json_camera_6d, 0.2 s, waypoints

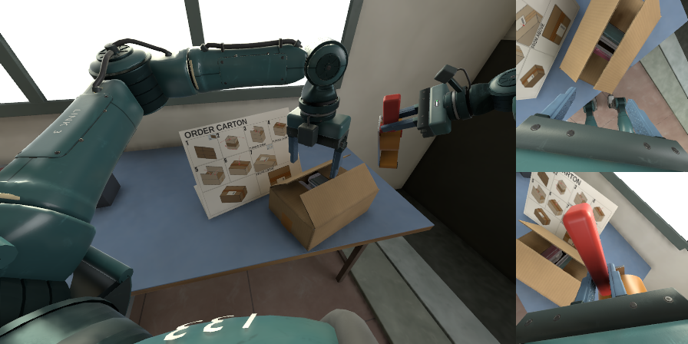R 359 -136 515, -56 8 83, 30 -91 29, 22. L 127 -19 430, 12 74 66, 76 36 -55, 90. Base. Head 23 39. Camera 526, 0 -78 -63
{"right": {"position": [0.359, -0.136, 0.515], "rotation": [-0.773, -0.409, -0.485, 0.300, -0.909, 0.289], "gripper": 0.022}, "left": {"position": [0.127, -0.019, 0.430], "rotation": [0.642, -0.565, 0.519, 0.757, 0.358, -0.547], "gripper": 0.090}, "base": [0.000, 0.000, 0.000], "head": [0.398, 0.679]}

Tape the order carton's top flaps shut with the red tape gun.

{"right": {"position": [0.366, -0.155, 0.527], "rotation": [-0.640, -0.620, -0.453, 0.545, -0.783, 0.300], "gripper": 0.000}, "left": {"position": [0.134, -0.019, 0.453], "rotation": [0.730, -0.525, 0.437, 0.672, 0.431, -0.603], "gripper": 0.090}, "base": [0.000, 0.000, 0.000], "head": [0.395, 0.679]}
